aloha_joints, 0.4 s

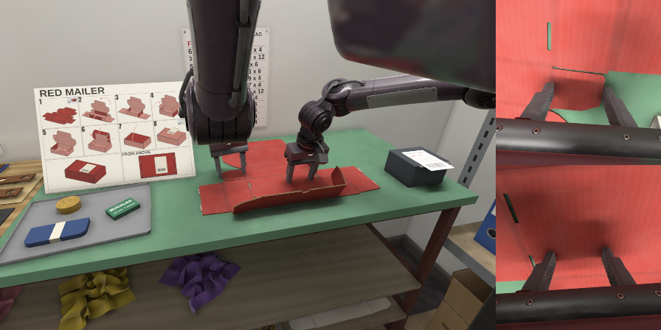R joints 33 17 -61 71 -50 -56 103, 484 -46 17, 23 0 -97, -1 100 0, 61. L joints 27 -1 -4 51 -27 -76 30, 565 148 17, 0 -9 -100, 1 100 -9, 64. Torso joints 927. Base. Camera -144 271 434, 85 -21 -48, -24 -97 0
[0.477, -0.012, -0.067, 0.884, -0.474, -1.327, 0.521, 0.58, 0.579, 0.298, -1.061, 1.248, -0.881, -0.973, 1.803, 0.56, 0.927, 0.000, 0.000, 0.000]

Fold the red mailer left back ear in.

[0.466, -0.029, -0.045, 0.931, -0.492, -1.368, 0.529, 0.56, 0.577, 0.295, -1.077, 1.223, -0.857, -0.954, 1.788, 0.56, 0.926, 0.000, 0.000, 0.000]
